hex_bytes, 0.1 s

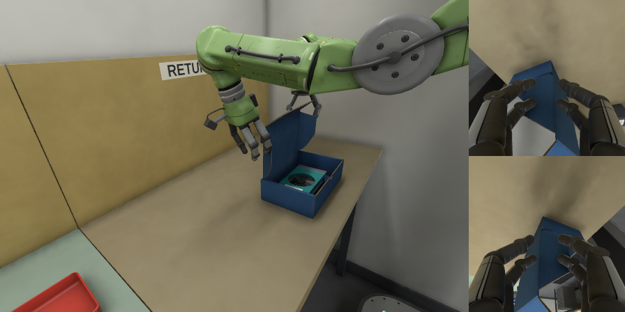R 233 228 790, -8 94 -33, 97 0 -23, 36, tips 18 -26 147, 18 26 147, -18 26 147, -18 -26 147. L 38 228 545, 30 94 15, -44 0 90, 34, tips 19 25 147, 18 -25 146, -18 -26 146, -18 25 147. Base. Camera 1207, -3 41 91, 100 7 0

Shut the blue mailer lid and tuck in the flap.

7AD808816800800800B758008008008008008008008008008008008007B4805817800800800BA9800800800800800800800800800800800800800800800
